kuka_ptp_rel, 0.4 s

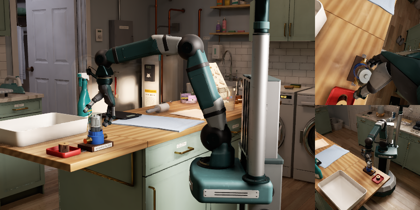R joints 16 11 92 77 128, 534 -122 128, 49 35 -80, -65 -46 -60, 89, tips 14 -5 124, 22 99 125, 5 99 125. Torso joints 479. Base. Camera 187 1521 425, 6 -99 -15, -100 -6 0

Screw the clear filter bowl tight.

PTP_REL {A1 0.03, A2 -0.55, A3 -10.84, A4 11.39, A5 -0.03}
GRIP(88.0)
